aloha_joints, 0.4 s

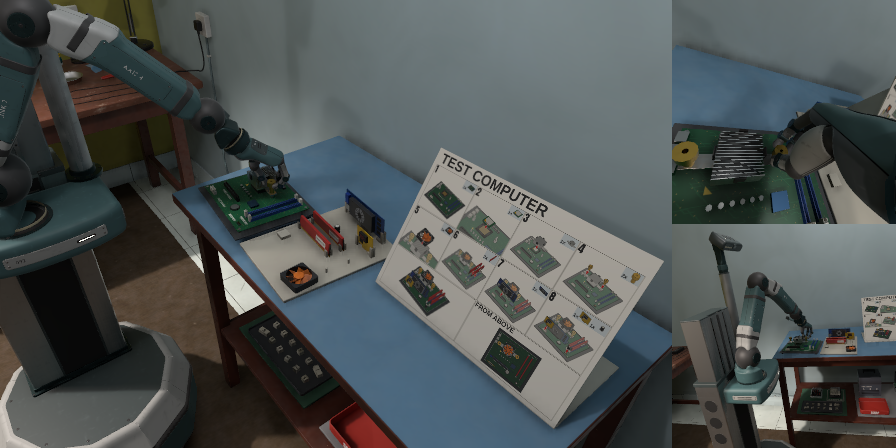R joints -68 20 114 7 22, 247 524 66, -18 14 -97, 64 77 -1, 9, tips 14 34 123, 23 58 125, 3 59 123. Torso joints 491. Base. Camera 1206 -12 735, -64 49 -59, 61 79 0
[-1.179, 0.343, 1.995, 0.128, 0.382, 0.10, 0.014, 0.034, 0.123, 0.023, 0.058, 0.125, 0.003, 0.059, 0.123, 0.491, 0.000, 0.000, 0.000]

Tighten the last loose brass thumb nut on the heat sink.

[-1.176, 0.342, 1.993, 0.128, 0.385, 0.17, 0.014, 0.030, 0.123, 0.023, 0.063, 0.125, 0.002, 0.063, 0.123, 0.491, 0.000, 0.000, 0.000]
